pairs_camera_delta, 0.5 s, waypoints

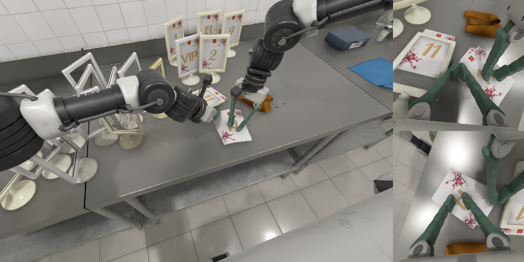R 145 -23 626, -18 75 63, -79 -49 35, 20. L 74 -71 661, 46 0 89, 74 54 -39, 0. Camera 516, 0 -59 -81

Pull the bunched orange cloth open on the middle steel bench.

R: position x=+30 y=+16 z=-12 rotation rx=-0.2 ry=-0.1 rz=+0.0 | L: position x=+0 y=+2 z=+3 rotation rx=-0.3 ry=+0.0 rz=-0.2 grip=+1
